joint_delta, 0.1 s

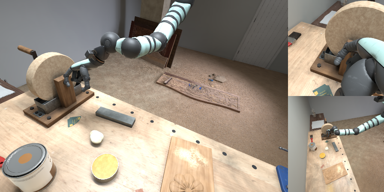R joints 2 57 49 72 -56 19, 711 -196 1070, 45 6 -89, 3 -100 -6, 38, tips 16 10 116, 24 83 117, 5 43 74, -11 40 66, -27 38 59. Torso joints 345. Base. Camera 1049 245 1439, -74 -30 -61, -45 89 11

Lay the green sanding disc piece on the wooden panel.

R500505502510498488500t500500500i500501500m500500500r500500500l500500500 T474
